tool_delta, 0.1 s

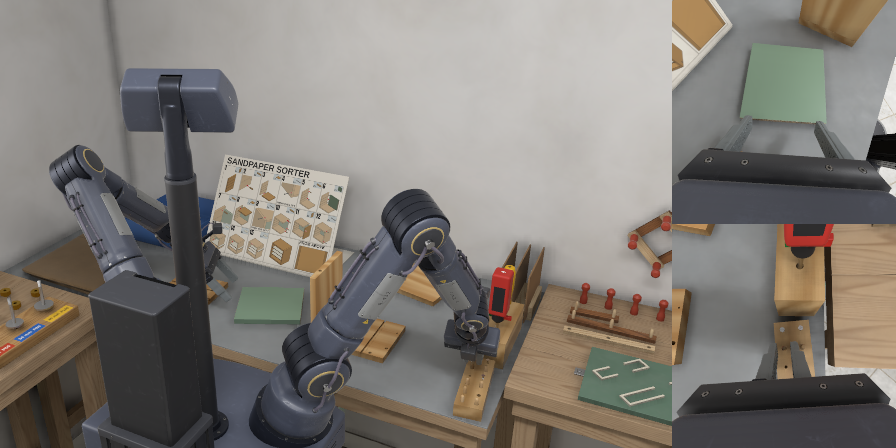R 304 954 1297, 17 87 46, 94 0 -34, 18. L -280 957 1608, 61 79 -2, -3 0 -100, 90. Base. Camera 1019, 0 43 90, 100 0 0

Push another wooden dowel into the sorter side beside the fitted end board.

R493500511501501499500 L500500500 B500500500
